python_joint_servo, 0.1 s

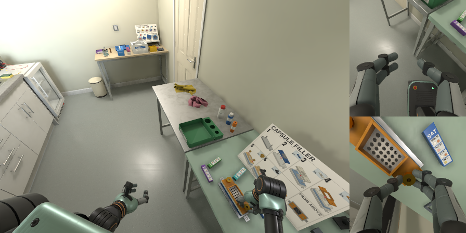R joints 0 0 101 0 -101 93, 414 -236 76, 0 0 -100, -5 -100 0, 16, tips 0 -16 145, 12 17 146, -12 16 147. L joints -55 7 139 -2 -40 98, 294 250 161, 68 0 -73, 0 -100 0, 38, tips 0 28 145, 12 -28 147, -12 -27 146. Torso joints 915. Base. Camera 130 26 823, 70 24 -67, 32 -95 0
right.servo_j([-0.005, -0.004, 1.755, -0.001, -1.754, 1.619])
right.gripper.move(0.016)
right.move_thumb(0.000, -0.016, 0.145)
right.move_index(0.012, 0.017, 0.146)
right.move_middle(-0.012, 0.016, 0.147)
left.servo_j([-0.967, 0.122, 2.422, -0.027, -0.704, 1.713])
left.gripper.move(0.038)
left.move_thumb(0.000, 0.028, 0.145)
left.move_index(0.012, -0.028, 0.147)
left.move_middle(-0.012, -0.027, 0.146)
torso.move(0.915)
base.move(0.000, 0.000, 0.000)

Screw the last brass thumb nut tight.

right.servo_j([-0.001, -0.004, 1.752, 0.001, -1.753, 2.126])
right.gripper.move(0.001)
right.move_thumb(0.000, 0.000, 0.138)
right.move_index(0.012, 0.003, 0.141)
right.move_middle(-0.012, 0.002, 0.141)
left.servo_j([-0.967, 0.124, 2.422, -0.028, -0.704, 1.715])
left.move_index(0.012, -0.028, 0.146)
left.move_middle(-0.012, -0.027, 0.147)
